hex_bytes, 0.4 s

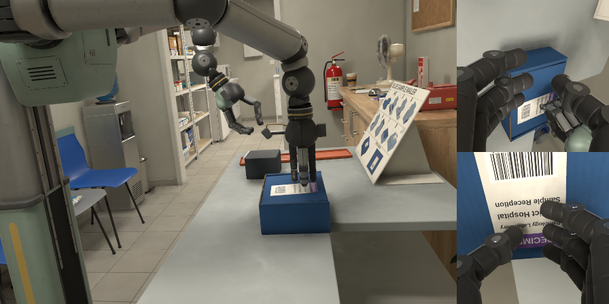R 157 291 916, 0 100 2, 16 -2 99, 17, tips 0 -18 144, 23 16 146, 0 17 147, -23 16 147. L 51 189 1143, 52 84 -15, 83 -54 -13, 16, tips 0 27 145, 23 -14 147, 0 -7 146, -23 -14 147. Base. Camera 393, -2 22 97, 99 10 0

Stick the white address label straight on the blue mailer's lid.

7FF7EF8A581F7EC7FBDE380080780D8008008008007EA8018008008007FB801800800800800DFD800800800800800800800800800800800800800800800
